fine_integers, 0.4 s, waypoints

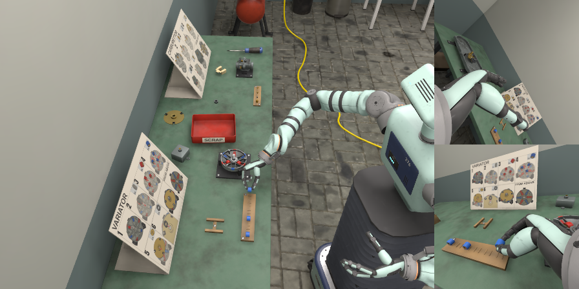R 584 -145 58, 23 78 -59, 96 -29 -1, 3, tips 12 27 104, 14 48 105, 5 37 58. L 408 316 347, 57 -81 15, -81 -53 26, 81, tips 13 10 103, 18 -89 104, 3 -89 105. Base. Camera 824 762 1290, -9 -68 -73, -99 16 -3
58430,-14541,5825,-19289,-14212,-9747,325,1241,2673,10439,1356,4829,10520,536,3687,5794,40837,31560,34717,15323,-5495,15495,8060,1268,1025,10333,1784,-8897,10429,342,-8945,10527,0,0,0

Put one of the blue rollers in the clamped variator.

58454,-17747,11029,-22207,-12948,-8878,0,1431,3749,10065,1555,3727,10119,537,3688,5431,40819,31568,34719,15316,-5490,15500,8060,1267,1025,10334,1784,-8896,10429,342,-8945,10527,-6,20,-1
